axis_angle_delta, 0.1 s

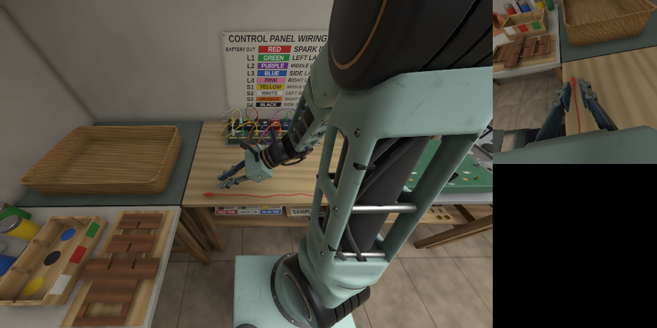R 327 213 87, 2 77 -63, 100 5 9, 21. Base. Camera -3 134 565, 65 0 -76, -1 -100 0

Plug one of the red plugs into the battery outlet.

position: -0.7 0.0 -2.8; rotation: 0.54 0.63 -0.56 5.9; gripper: 2.0
